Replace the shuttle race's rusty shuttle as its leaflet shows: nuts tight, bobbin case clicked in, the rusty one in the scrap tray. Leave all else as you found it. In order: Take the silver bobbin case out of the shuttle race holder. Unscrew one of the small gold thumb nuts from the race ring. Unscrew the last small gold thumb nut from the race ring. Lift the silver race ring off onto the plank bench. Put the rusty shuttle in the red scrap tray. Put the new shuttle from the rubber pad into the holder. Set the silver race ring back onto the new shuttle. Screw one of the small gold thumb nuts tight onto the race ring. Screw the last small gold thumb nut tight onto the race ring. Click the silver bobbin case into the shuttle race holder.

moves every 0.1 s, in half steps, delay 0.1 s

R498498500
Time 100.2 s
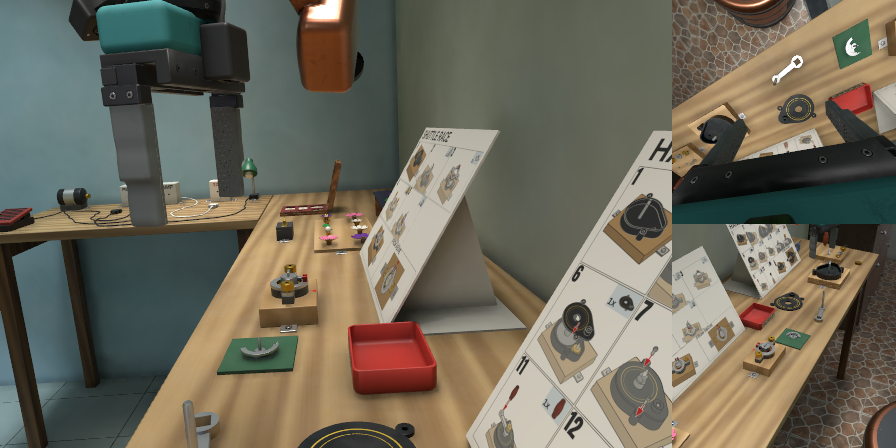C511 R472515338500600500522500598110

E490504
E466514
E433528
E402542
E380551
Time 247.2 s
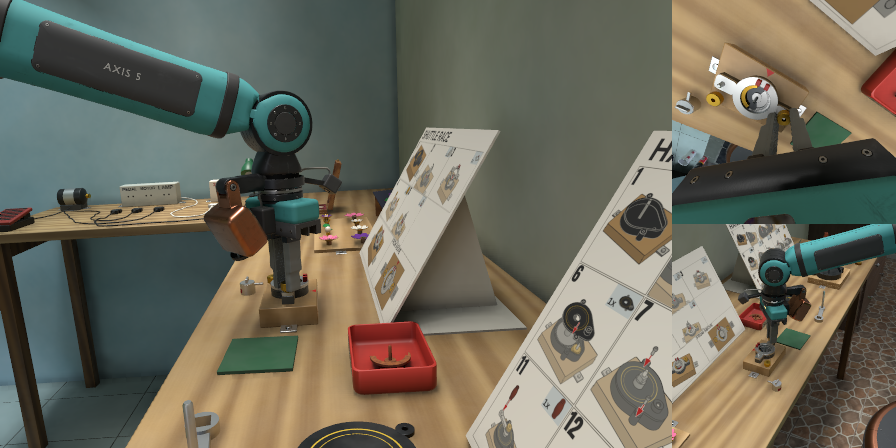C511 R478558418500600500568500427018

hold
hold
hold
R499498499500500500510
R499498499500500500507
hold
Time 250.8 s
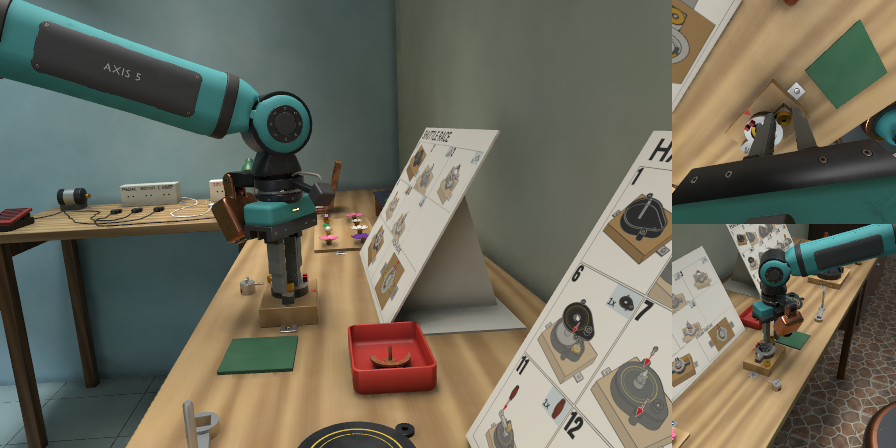C511 R478558418500600500468500405025

R498498498500424500500
hold
hold
R498496500498498500475
hold
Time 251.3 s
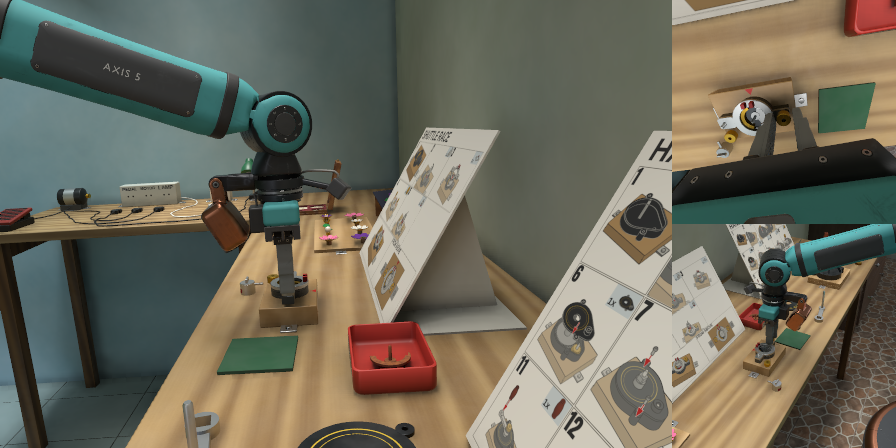C511 R478559418500600500511500401025

hold
R498498498500500500500
hold
hold
R498498498500524500500
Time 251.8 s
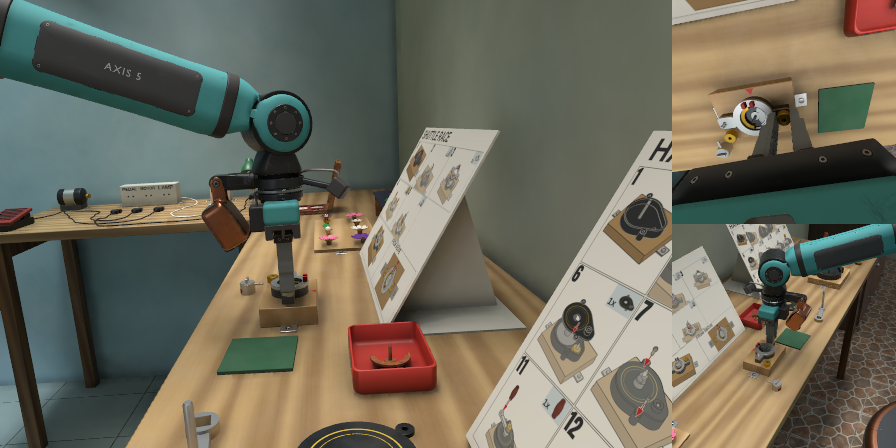C511 R478558418500600499511499401018

R498498498500568500500
R498498498500608500500
R498498498500630498500
R498498498500638498500
R497498499501640497500
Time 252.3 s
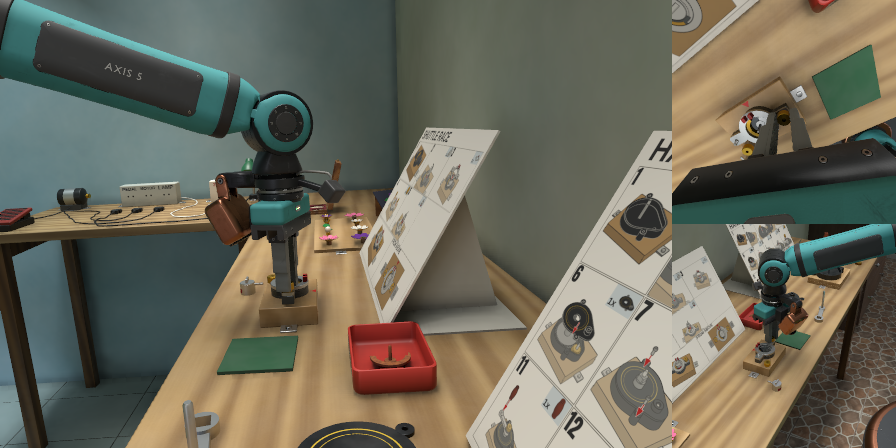C511 R478558418500600499455499411018

R497498499501642497500
R499498499501642499500
R498498499501644498500
R498498499501644498500
R498498498500644498500
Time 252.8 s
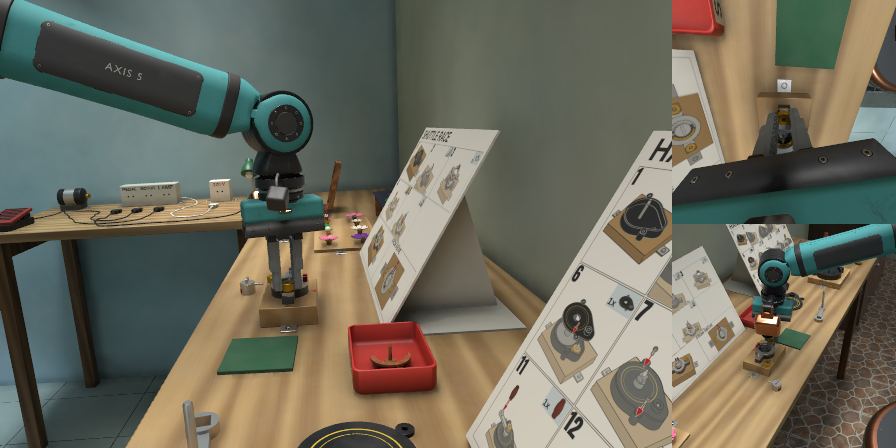C511 R478558418499600499400499491018

R498498498500642498500
R498498498500642498500
R497498499499642498500
R499498498499642498500
R499498499499642499500
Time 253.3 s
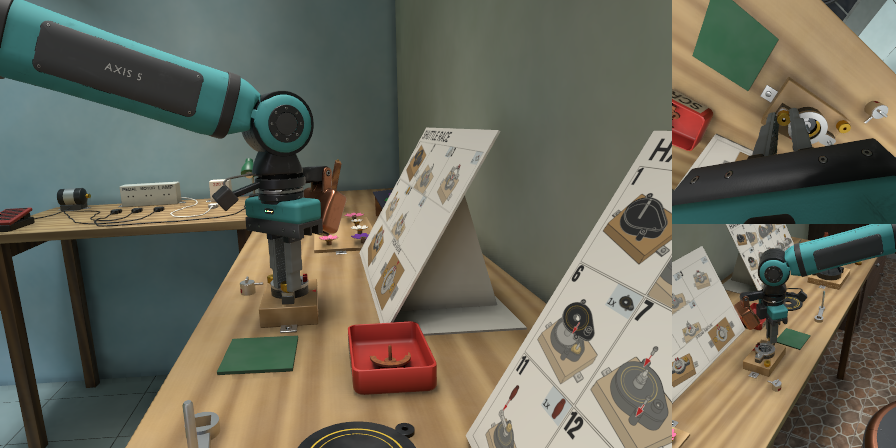C511 R478558418499600500439499579018

R498498499498642499500
R499498497498644499500
R498498498498644498500
R498498498498644498500
R498498499498642499500
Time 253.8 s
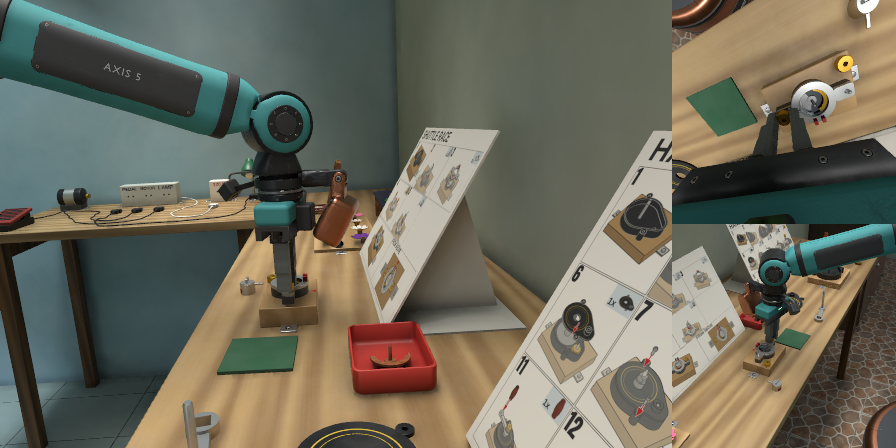C511 R478558418500600500535500594018

R499498498498642501500
R499498498498642501500
R498498499500644500500
R498498499500486500500
hold
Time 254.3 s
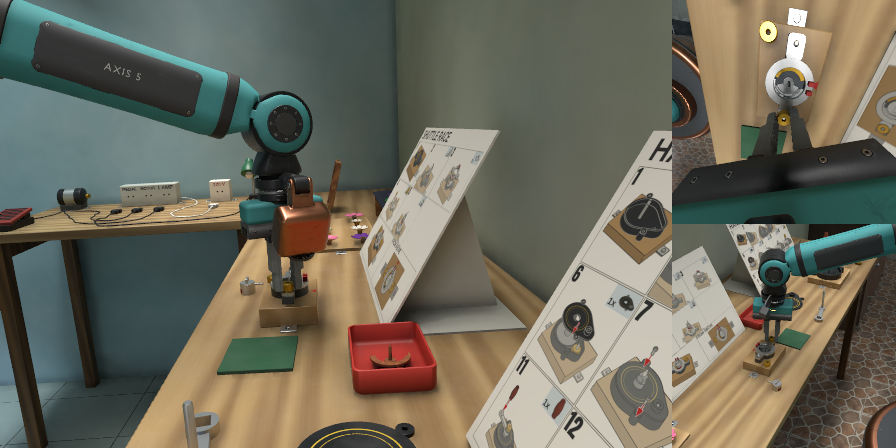C511 R478559418500600500597500523018

hold
hold
hold
R498498499501494498511
hold
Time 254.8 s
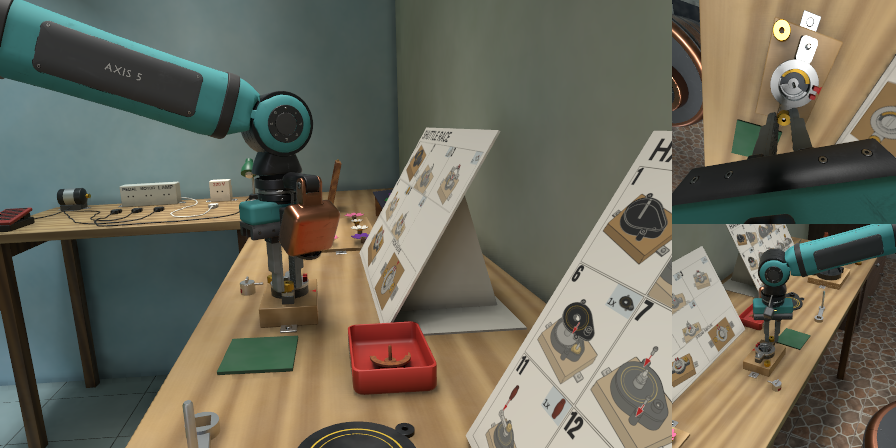C511 R478559418500600500584501554018

hold
hold
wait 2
R498480499
R497466501500496500500
R493464507500472500500
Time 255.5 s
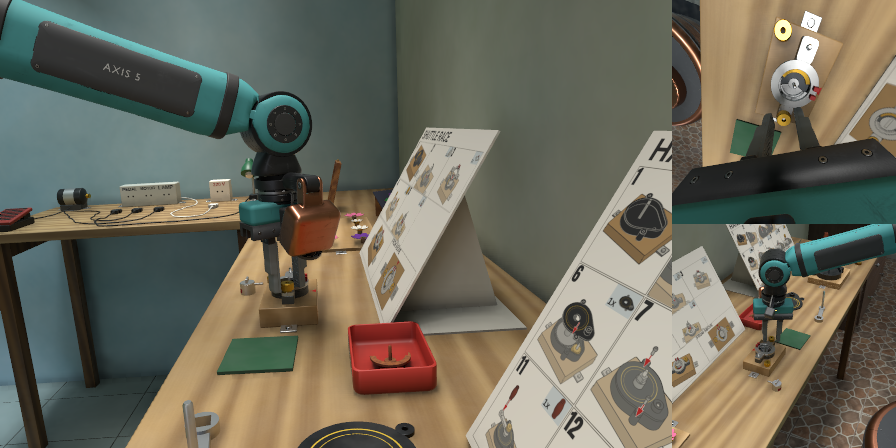C511 R478557418500600500584500555029

R489474517500442500500
R489486522500412500500
R489494522500394500500
R489496521500384500500
R489498519500380500500
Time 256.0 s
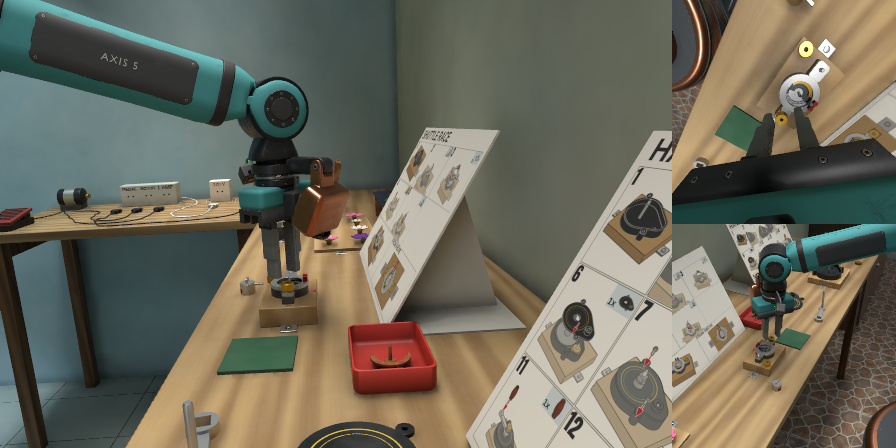C511 R476554422500600500548500588029

R489498520500380500500
R490498519500380500500
R489498519502380500500
R490498519502378500500
R491498518500378500500
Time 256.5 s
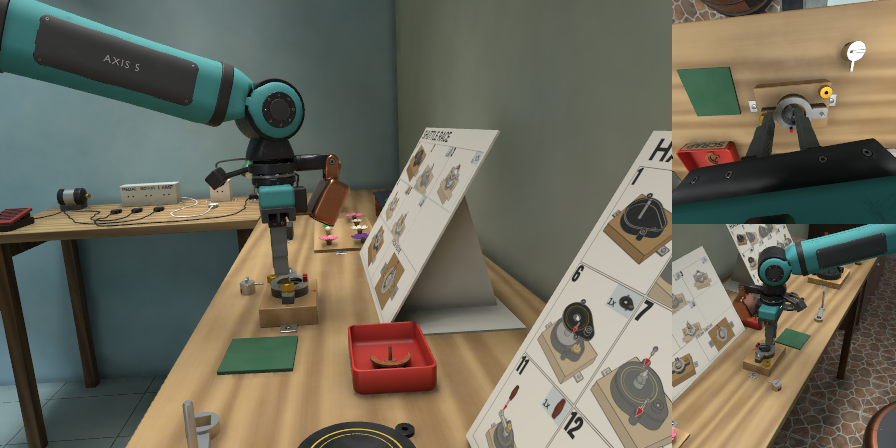C511 R474554426500600500465500594029

R491498520500380500500
R489500519500380500500
R489500520500380500500
R489500520500380500500
R491498518500380500500
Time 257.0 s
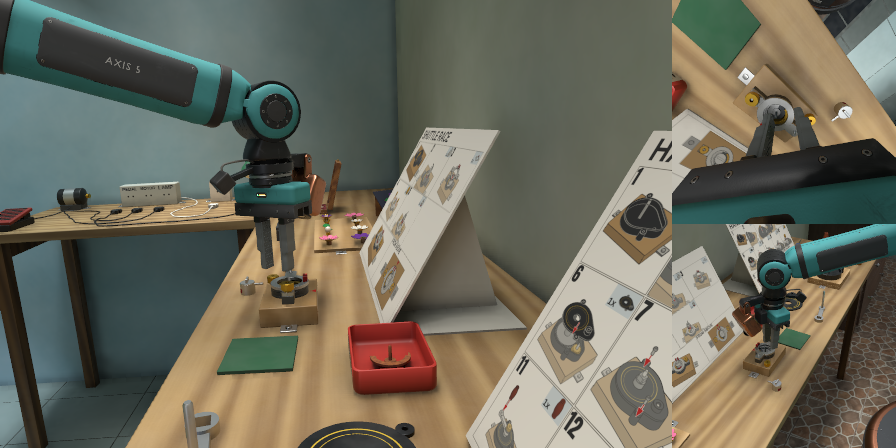C511 R473554430500600500406501535029

R491498519500380500500
R490498519500378500500
R489498519500378500500
R489498520500380500500
R489500519500380500500
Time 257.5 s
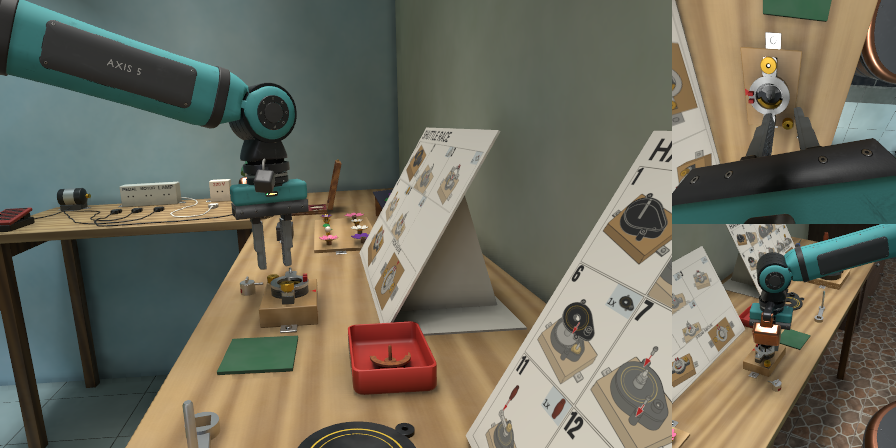C511 R471554434501600500412501452029

R490500519500380500500
R491500519499378501500
R490498520498378501500
R490498521500380500500
R491498518500386500500
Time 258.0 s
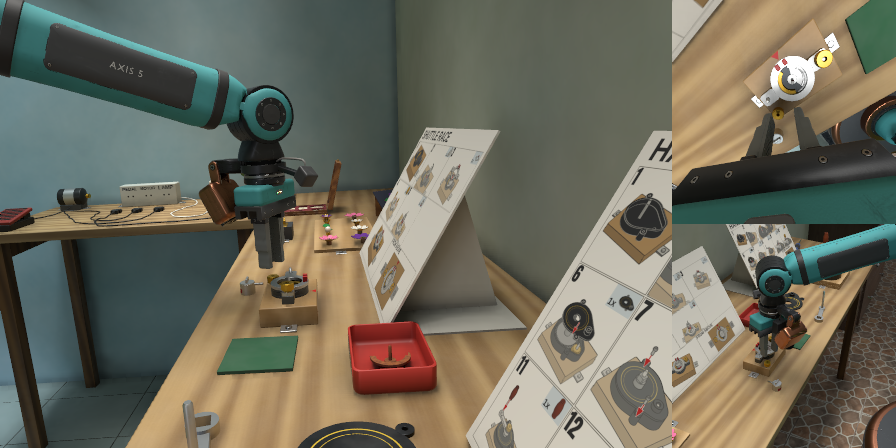C511 R470555438500600500479500402029

R491498511500418500500
R494498506500454500500
hold
hold
hold
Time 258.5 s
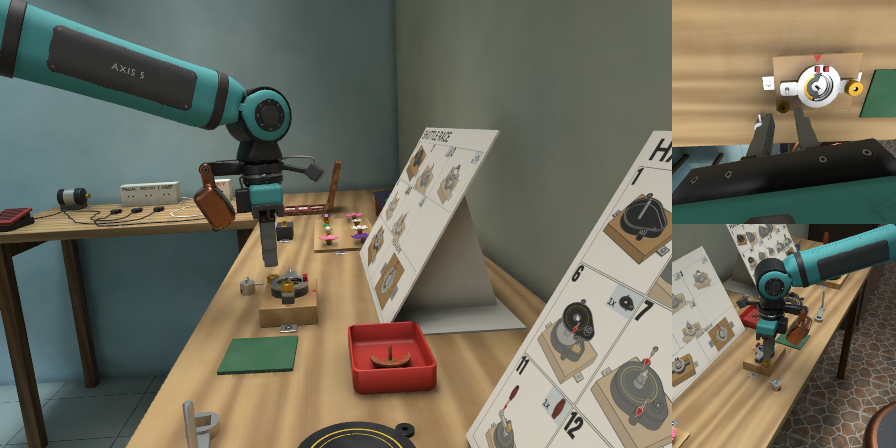C511 R469555440500600500523500403029

hold
R500516500
R500534500500502500500
R500544500
R498540500
R497524497
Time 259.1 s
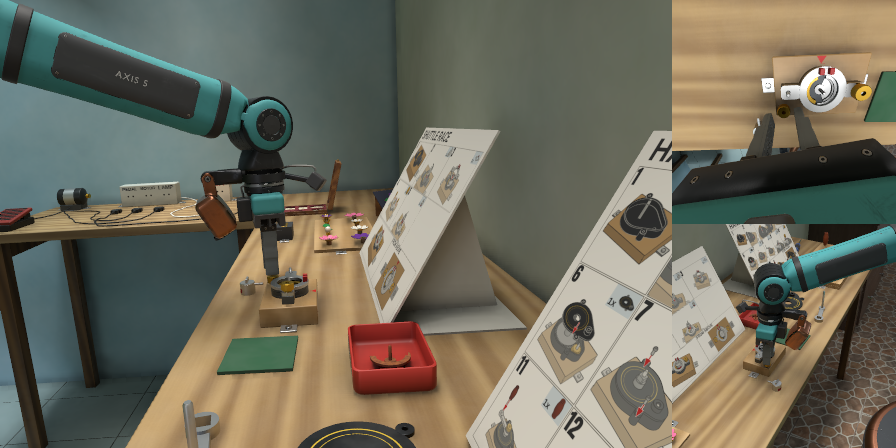C511 R469560441500600500523500403029

R499512498
hold
R498498500500500500471
hold
hold
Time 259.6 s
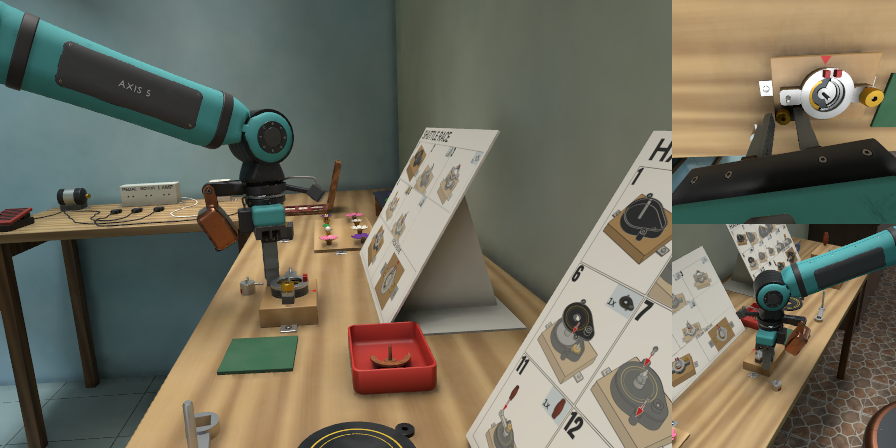C511 R469563441500600500523500403018

hold
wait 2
R499478498
R500460498
R511446496
R524446493500498500500
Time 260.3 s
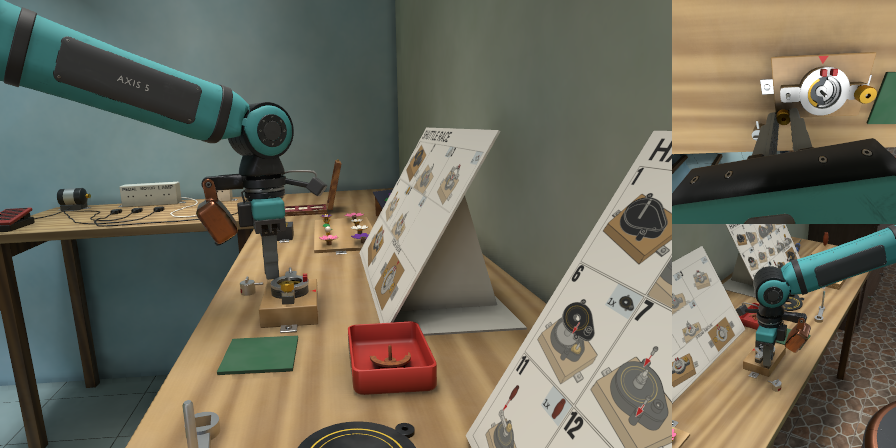C511 R469558441500600500523500403018

R537466492
R539488491500498500500
R530500493
hold
hold
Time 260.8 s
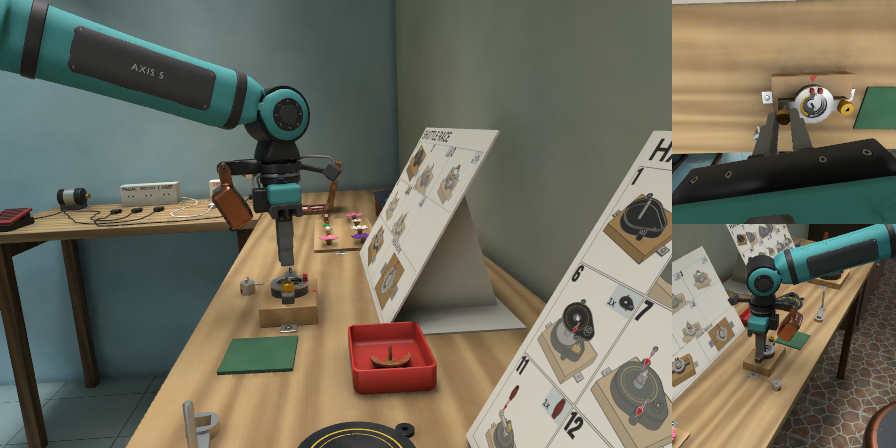C511 R476555439500600500524500403018

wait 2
R499498498
R499502498
R499506498
R498508500
R498510500
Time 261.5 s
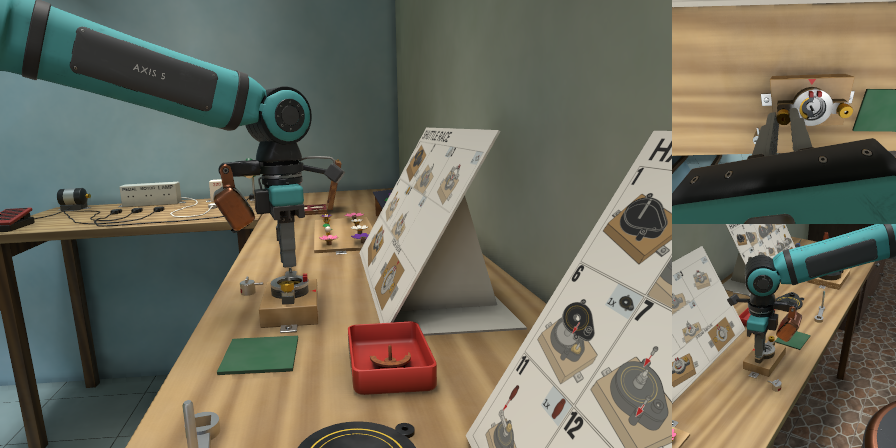C511 R476556439500600500524500403018

R498512500
hold
hold
R498496500
hold
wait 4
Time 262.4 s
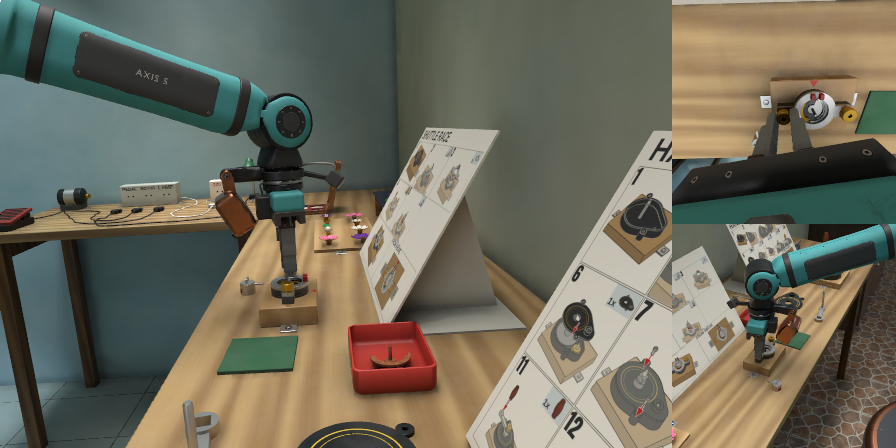C511 R476558439500600500524500403018

R497498497500544500500
R499498498500590500500
R498498498500624500500
R498498498500638500500
R498498498500642500500
